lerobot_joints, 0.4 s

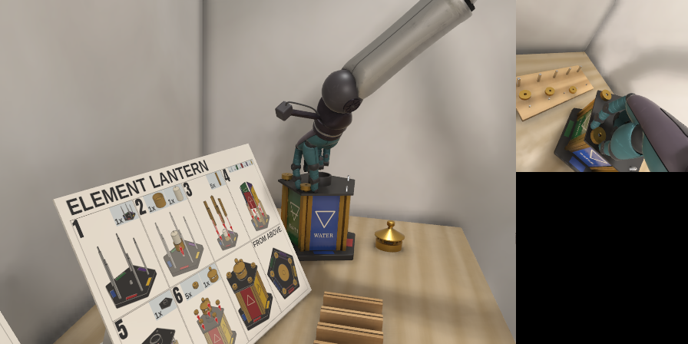R joints 16 27 7 106 -59 38 99, 533 -164 964, 0 0 -100, 45 -89 0, 0, tips 1 37 124, 29 60 125, 6 45 70, -10 42 61, -22 40 55. Torso joints 684. Base. Camera 432 821 1255, 20 -94 -26, -98 -21 3
{"j1.pos": 15.6, "j2.pos": 27.0, "j3.pos": 7.2, "j4.pos": 106.5, "j5.pos": -59.3, "j6.pos": 38.2, "j7.pos": 99.2, "grip.pos": 0, "thumb_x.pos": 1.2, "thumb_y.pos": 37.3, "thumb_z.pos": 124.1, "index_x.pos": 28.7, "index_y.pos": 59.5, "index_z.pos": 125.1, "middle_x.pos": 6.4, "middle_y.pos": 44.6, "middle_z.pos": 69.9, "ring_x.pos": -9.6, "ring_y.pos": 42.0, "ring_z.pos": 61.4, "little_x.pos": -21.9, "little_y.pos": 40.3, "little_z.pos": 55.4, "t1.pos": 683.9, "forward.pos": 0.0, "left.pos": 0.0, "turn_left.pos": 0.0}

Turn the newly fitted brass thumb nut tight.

{"j1.pos": 15.5, "j2.pos": 27.0, "j3.pos": 7.1, "j4.pos": 106.5, "j5.pos": -59.4, "j6.pos": 38.1, "j7.pos": 99.3, "grip.pos": 0, "thumb_x.pos": 11.5, "thumb_y.pos": 41.8, "thumb_z.pos": 122.8, "index_x.pos": 22.6, "index_y.pos": 53.0, "index_z.pos": 122.9, "middle_x.pos": 6.4, "middle_y.pos": 44.5, "middle_z.pos": 70.0, "ring_x.pos": -9.6, "ring_y.pos": 41.9, "ring_z.pos": 60.9, "little_x.pos": -21.7, "little_y.pos": 40.3, "little_z.pos": 55.4, "t1.pos": 683.8, "forward.pos": 0.0, "left.pos": 0.0, "turn_left.pos": 0.0}
